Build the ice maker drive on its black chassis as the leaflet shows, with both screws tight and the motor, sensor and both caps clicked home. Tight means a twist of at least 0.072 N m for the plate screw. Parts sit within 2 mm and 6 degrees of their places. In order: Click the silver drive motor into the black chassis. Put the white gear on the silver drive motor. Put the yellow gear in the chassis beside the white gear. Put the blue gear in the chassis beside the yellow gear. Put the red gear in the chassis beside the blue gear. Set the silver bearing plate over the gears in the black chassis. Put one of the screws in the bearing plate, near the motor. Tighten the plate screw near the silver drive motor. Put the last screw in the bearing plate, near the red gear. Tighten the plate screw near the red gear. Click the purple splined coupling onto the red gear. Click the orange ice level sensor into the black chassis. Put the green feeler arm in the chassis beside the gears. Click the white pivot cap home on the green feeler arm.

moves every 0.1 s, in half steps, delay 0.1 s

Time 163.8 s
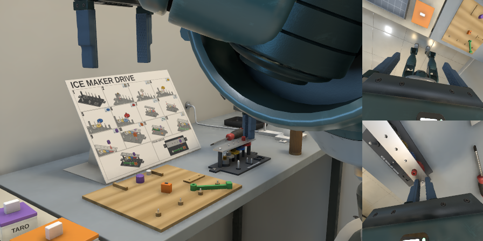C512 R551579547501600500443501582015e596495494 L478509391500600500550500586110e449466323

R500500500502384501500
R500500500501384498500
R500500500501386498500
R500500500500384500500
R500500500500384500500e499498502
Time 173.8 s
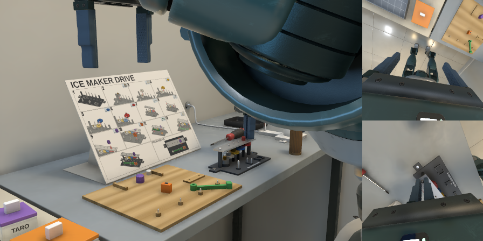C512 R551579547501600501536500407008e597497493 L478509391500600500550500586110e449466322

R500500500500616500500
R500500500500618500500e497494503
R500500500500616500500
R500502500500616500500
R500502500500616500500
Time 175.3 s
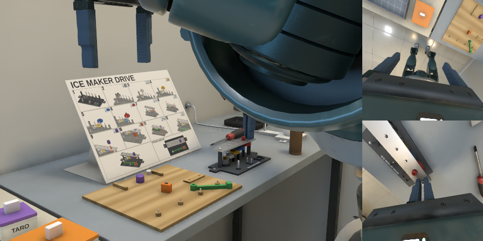C512 R551579547500600500461500592008e596496494 L478509391500600500550500586110e449466322

R500502500500616500500
R500502500499610502500
R503502499499572502500
R501502498500528500500
hold
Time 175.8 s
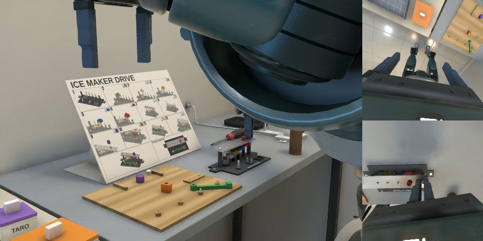C512 R551579547500600501548500587008e596495494 L478509391500600500550500586110e449466322

R501502498
R501502498498500499510
R501502498498500499507
hold
hold
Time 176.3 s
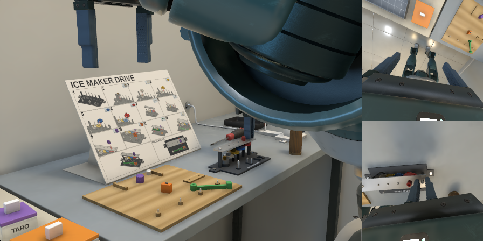C512 R551579547500600500551500586015e596495494 L478509391500600500550500586110e449466322

R500502500500492500500
R500502500500454500500
R500502500500412500500
R499500502500388500500
R499500502500384500500
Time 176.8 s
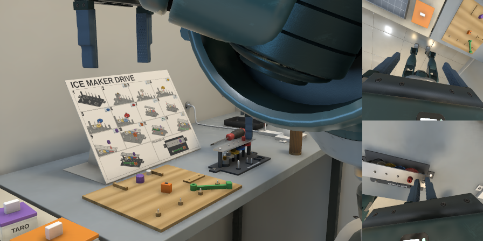C512 R551579547501600500513500599014e596496494 L478509391500600500550500586110e449466322

R499500502500384500500
R502500501500384500500e499494502
R500500500500384500500
R498500499500386500500
R500500500500384500500
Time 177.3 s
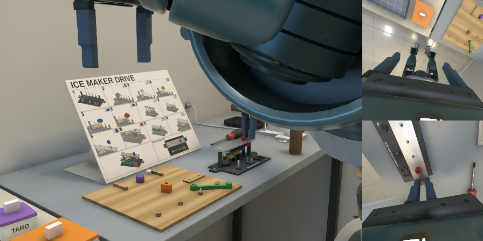C512 R551579547501600500421501561014e595495494 L478509391500600500550500586110e449466322

R502500501500392500500
R502500501502430501500
R500500500500472500500
hold
R498500499500500500485
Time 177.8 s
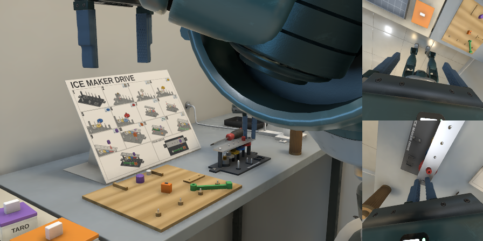C512 R551579547501600500400501504014e596496493 L478509391500600500550500586110e449466322

hold
hold
hold
R499500502500508500500
R499500502500546500500
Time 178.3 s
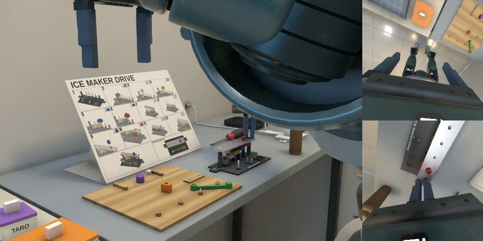C512 R551579547501600500400501504008e596496494 L478509391500600500550500586110e449466322

R499500502500588500500
R498500499500612500500
R498500499499608502500
R498500499499570502500e499494502
R500500500500528500500
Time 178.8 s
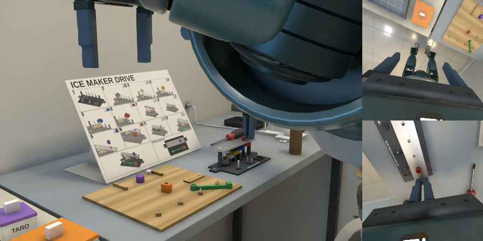C512 R551579547500600500431500572008e596496493 L478509391500600500550500586110e449466322

hold
hold
R500500500500546500500
R500500500500584500500
R500500500500568500500
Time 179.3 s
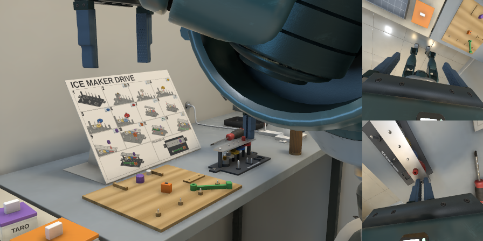C512 R551579547501600500452500587008e596495494 L478509391500600500550500586110e449466322

hold
hold
hold
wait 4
R503500499500546500500
R503500499500584500500
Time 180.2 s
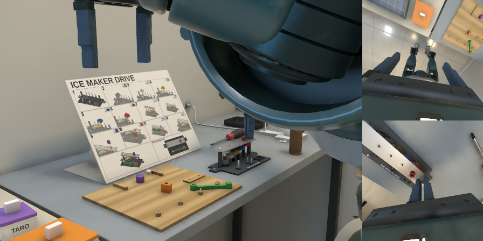C512 R551579547501600500473500596008e596496494 L478509391500600500550500586110e449466322

R503500499499568502500
R501500498500528500500
R500500500500506500500
hold
hold
R500502500500546500500
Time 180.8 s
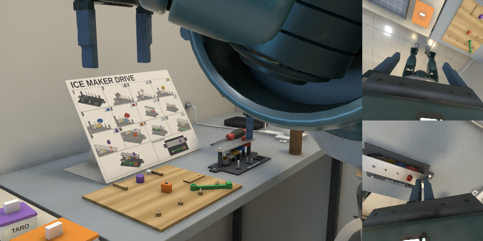C512 R551579547500600500511500599008e596496493 L478509391500600500550500586110e449466322

R500502500500584500500
R500502500500568500500
R498502499500528500500
hold
hold
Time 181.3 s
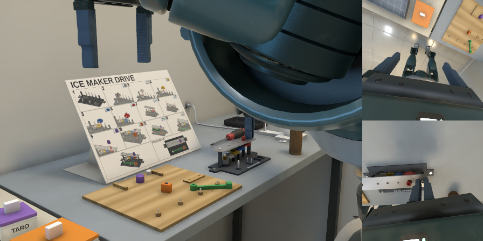C512 R551579547500600501550499587008e596496493 L478509391500600500550500586110e449466322

R500502500499500502510
R500502500499500502508
hold
hold
hold
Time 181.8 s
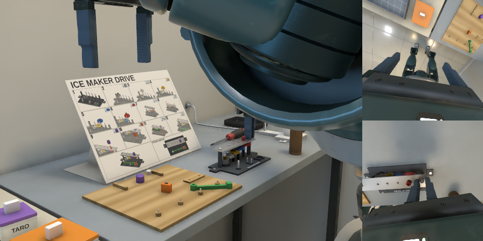C512 R551579547500600500550500586016e597496493 L478509391500600500550500586110e449466322

hold
R498502499500454500500e497492503
R498500499501408498500
R499500502501386498500
R502502501501384498500
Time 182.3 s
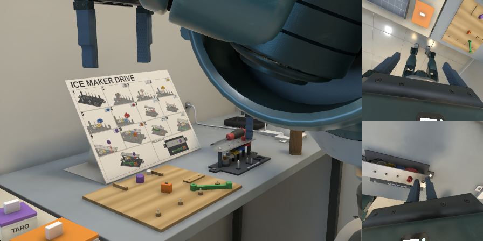C512 R551579547500600500512500599016e596495494 L478509391500600500550500586110e449466322

R502500501500384500500
R502500501500384500500
R500500500500384500500
R500500500500386500500
R500500500501384498500
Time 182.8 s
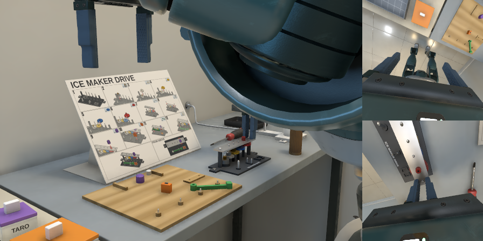C512 R551579547500600500421500561016e596496493 L478509391500600500550500586110e449466322

R499500502503392499500
R500500500500430500500
hold
R500500500500496500500
R500500500500500500484
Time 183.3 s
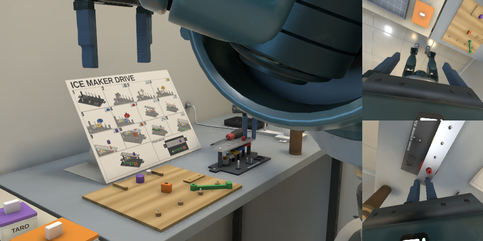C512 R551579547501600500400501504016e596497493 L478509391500600500550500586110e449466322

R500500500
hold
hold
R500500500500508500500e497490503
R500500500500546500500e496494501
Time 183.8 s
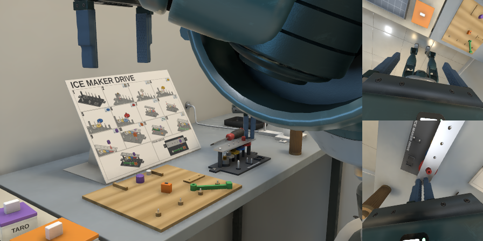C512 R551579547501600500400501504008e596497493 L478509391500600500550500586110e449466322

R500500500500588500500
R500500500500610500500
R502500501500608500500
R502500501500572500500
hold
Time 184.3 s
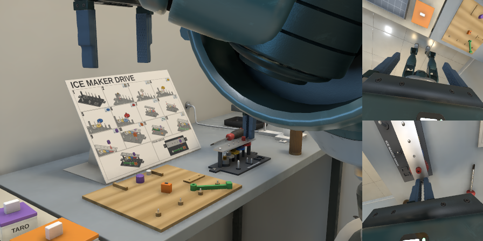C512 R551579547500600500431500572008e596496494 L478509391500600500550500586110e449466322

R500500500500506500500
hold
hold
R500502500500544500500
R500502500500584500500
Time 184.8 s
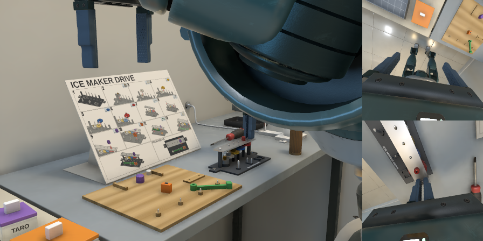C512 R551579547500600500437500577007e596496494 L478509391500600500550500586110e449466322

R500502500500568500500
R500502500500528500500
hold
hold
R500502500500546500500e497496503
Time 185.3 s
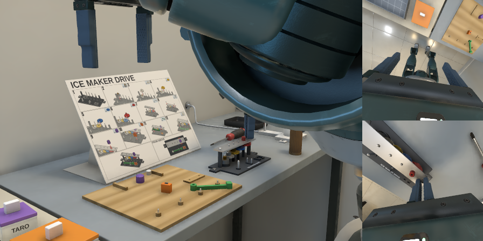C512 R551579547500600500470500596007e596496493 L478509391500600500550500586110e449466322

R500502500500584500500
R500502500499570502500
hold
hold
hold
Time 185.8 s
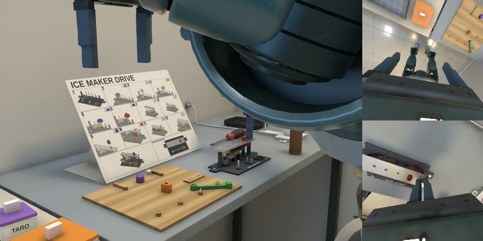C512 R551579547500600500511500599007e596495493 L478509391500600500550500586110e449466322

R500502500500546500500
R500502500500584500500
R500502500500568500500
R498502499500528500500
hold
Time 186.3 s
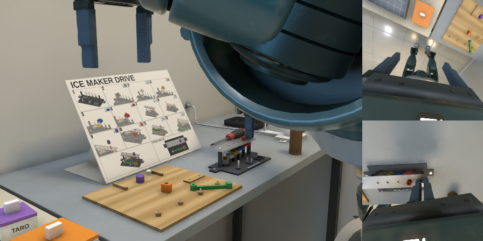C512 R551579547500600500549500587007e597496493 L478509391500600500550500586110e449466322

hold
R498502499500500500510
R498502499500498500508
hold
R499502502
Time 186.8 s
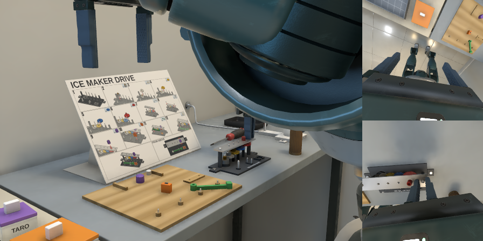C512 R551579547500600500550499587015e596496493 L478509391500600500550500586110e449466322

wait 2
R499496502
R499488502
R498472499
R494458494500494500500
R480454483500482500500
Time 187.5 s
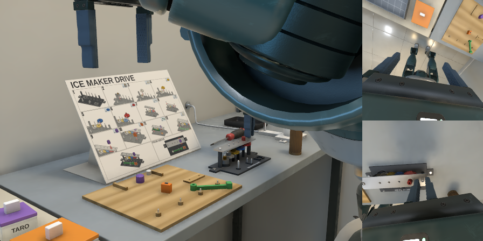C512 R551576547500600500549500587015e597495493 L478509391500600500550500586110e449466322

R463458471500468500520
R441472456498452499500e489486503
R425486445498438499500e475486507 Le499504502
R417498438500428500500
R416502435500426500500
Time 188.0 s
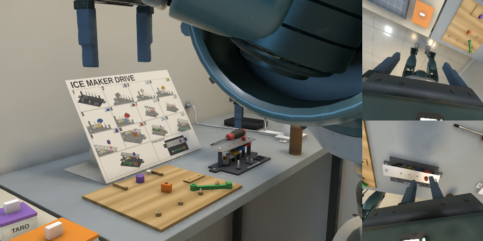C512 R539567538500600500518500598035e597492493 L478509391500600500550500586110e449466323

R412502434500426500500
R412502434500426500500
R412502434500424500500
R412502434498424499500
R412502434498426499500
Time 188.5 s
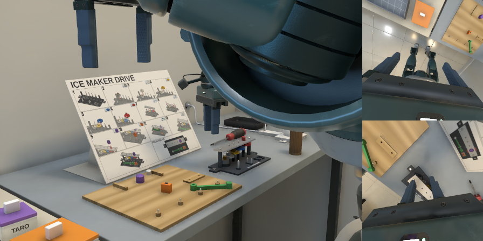C512 R517568521500600500453500588035e585491495 L478509391500600500550500586110e449466323

R412502434500426500500e427490498
R413502432499426502500
R414500435499426502500
R414502435500426500500
R414502435500426500500
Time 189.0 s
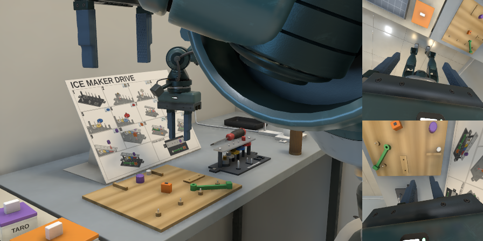C512 R495568504501600500408501539035e565490495 L478509391500600500550500586110e449466323

R416506435500428500500
R424512442499434502500
R441524456499448502500
R458540468500464500500
R476550482500480500500
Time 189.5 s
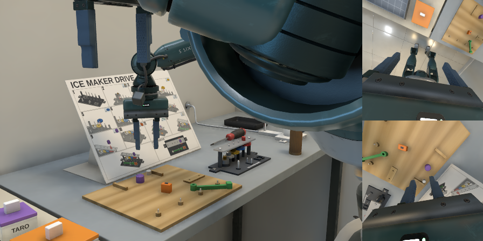C512 R475571488501600500402501480035e546493489 L478509391500600500550500586110e449466323

R490550493500492500500
R498542499
R500526500
R499512502
R499504502
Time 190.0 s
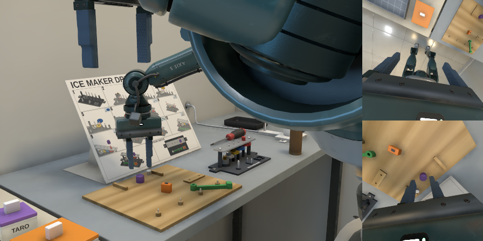C512 R472582486502600500404501471035e541499486 L478509391500600500550500586110e449466323

hold
hold
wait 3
R500506500
R500514500500498500500
R500524500
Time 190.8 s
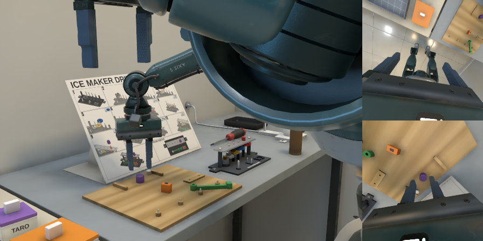C512 R472583486501600500404501471035e541499486 L478509391500600500550500586110e449466323

R500530500499498502500
R500528500
R500524500
R498516499
R500510500
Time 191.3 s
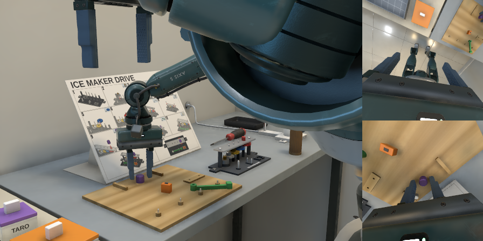C512 R472589486501600500405500470035e540503485 L478509391500600500550500586110e449466323

hold
hold
R500500500500500500465
hold
hold
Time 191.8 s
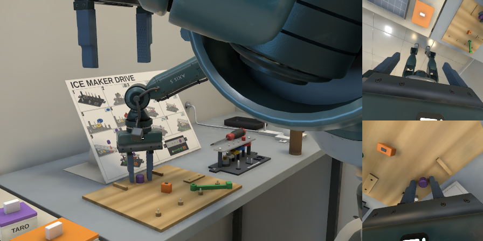C512 R472591486500600500405500470034e540504485 L478509391500600500550500586110e449466323

hold
hold
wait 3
R500496500
R500490500
R500474500
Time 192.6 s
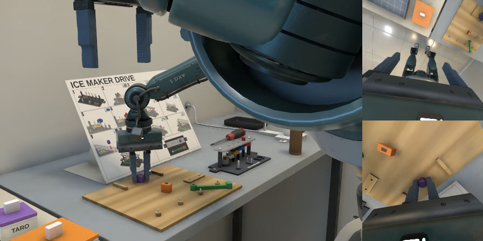C512 R472590486500600500405500470021e540504485 L478509391500600500550500586110e449466323

R500460500
R500440500500498500500e506462508
R505430504501494498500
R518432514500484500500
R536448524500472500500
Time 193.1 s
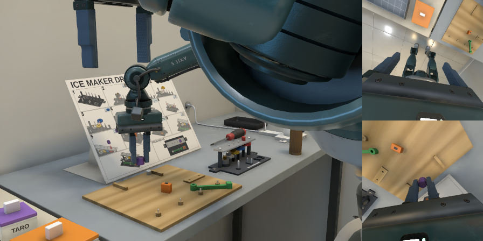C512 R472577487501600500406501467021e542496487 L478509391500600500550500586110e449466323

R558466542500454500500
R571482552500440500500
R583494560500432500500
R587498564501428498500
R590500567501426498500
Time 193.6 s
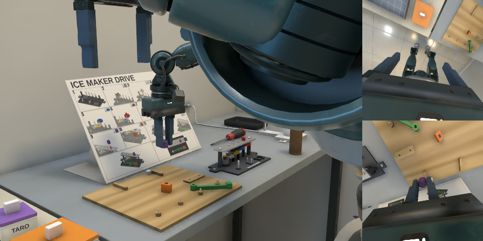C512 R489570499500600500431500428021e558492493 L478509391500600500550500586110e449466323

R590502567500424500500
R589502564500426500500
R589500564500426500500
R591500565501424498500e566498496
R591500565501424498500e564498496
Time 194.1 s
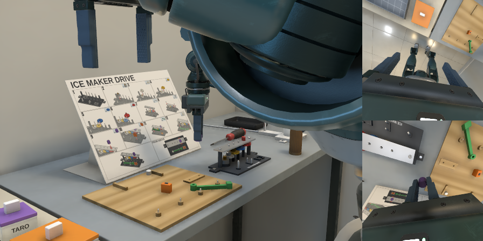C512 R512570516500600500491500400021e579493496 L478509391500600500550500586110e449466323

R589500564500424500500e559500494
R588500566500426500500
R589502564500426500500
R585504561501428498500
R571506552501438498500
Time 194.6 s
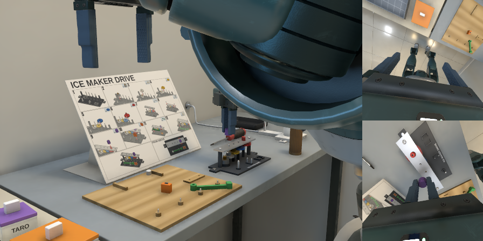C512 R535571532501600500554500416021e595494494 L478509391500600500550500586110e449466323

R556510541500452500500
R536512526500468500500
R518510514500482500500
hold
R502502501
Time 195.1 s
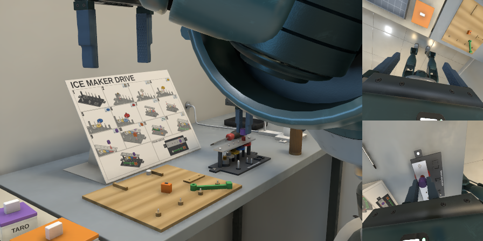C512 R546573541501600500578500437021e599495493 L478509391500600500550500586110e449466323

hold
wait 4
R500504500
R500508500
R500510500
R499510502
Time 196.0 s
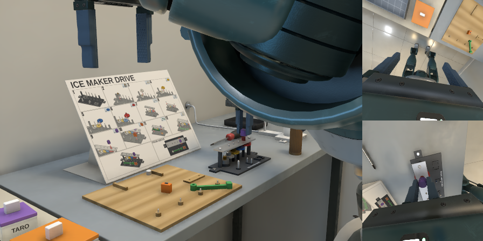C512 R546574540501600500578499437021e599495493 L478509391500600500550500586110e449466323

R499510502
R500510500
R500512500
R500514500
hold
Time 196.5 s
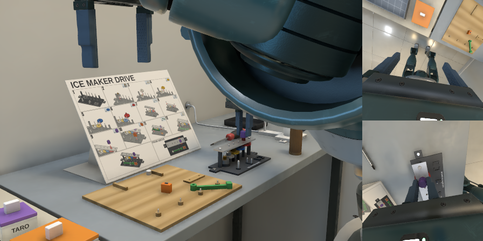C512 R546575541501600501578500437021e598495493 L478509391500600500550500586110e449466323

hold
R501514498
R501518498
R501520498
R501524498
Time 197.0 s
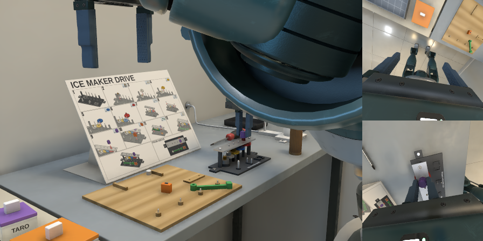C512 R546575541501600501578500437021e598495493 L478509391500600500550500586110e449466323

R501528498
R501530498
R501532498
R501534498
hold
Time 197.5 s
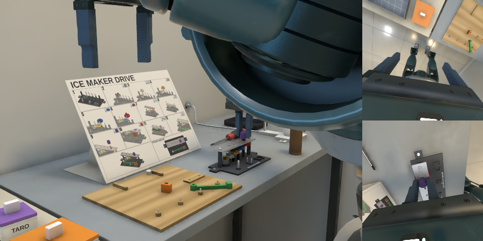C512 R546576541500600501577500437021e598495493 L478509390500600501550500586110e449466323

hold
hold
hold
R501520498
R501512498
R501504498
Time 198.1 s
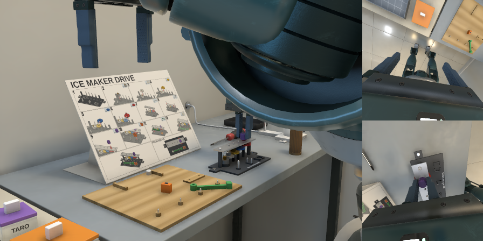C512 R546577541501600501578500437021e597496493 L478509391500600500550500586110e449466323

R501496498
R501492498
R500490500
R500494500
hold
